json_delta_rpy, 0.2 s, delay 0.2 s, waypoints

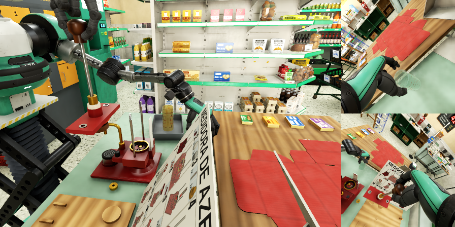R 449 -191 1247, 0 0 -100, 100 1 0, 19, tips 15 29 124, 23 62 125, 7 63 125, -10 43 56, -22 42 51. L 694 64 893, 1 0 -100, -98 18 -1, 69, tips 15 -7 125, 23 -90 126, 6 -91 125, -10 -40 64, -21 -39 58. Camera 691 -558 1255, -16 90 -41, 99 17 -1

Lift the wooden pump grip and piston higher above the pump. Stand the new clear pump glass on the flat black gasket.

{"right": {"position": {"x": -0.2, "y": -0.7, "z": 2.4}, "rotation": {"roll": 0.0, "pitch": -0.2, "yaw": 0.0}, "grip": 0.05, "thumb": {"thumb_x": 0.0, "thumb_y": 9.8, "thumb_z": -2.8}, "index": {"index_x": -0.9, "index_y": -5.6, "index_z": -1.8}, "middle": {"middle_x": -0.5, "middle_y": -6.8, "middle_z": -2.8}, "ring": {"ring_x": -0.1, "ring_y": 0.3, "ring_z": -0.1}, "little": {"little_x": 0.7, "little_y": -0.8, "little_z": 0.4}}, "left": {"position": {"x": -1.6, "y": -1.0, "z": -24.0}, "rotation": {"roll": 0.2, "pitch": 0.5, "yaw": 0.0}, "grip": 0.81, "thumb": {"thumb_x": -0.1, "thumb_y": 6.1, "thumb_z": -0.5}, "index": {"index_x": 0.1, "index_y": -3.0, "index_z": -0.3}, "middle": {"middle_x": 0.0, "middle_y": -2.5, "middle_z": 0.0}, "ring": {"ring_x": 0.0, "ring_y": -0.1, "ring_z": 2.1}, "little": {"little_x": -0.3, "little_y": 0.8, "little_z": 1.1}}}
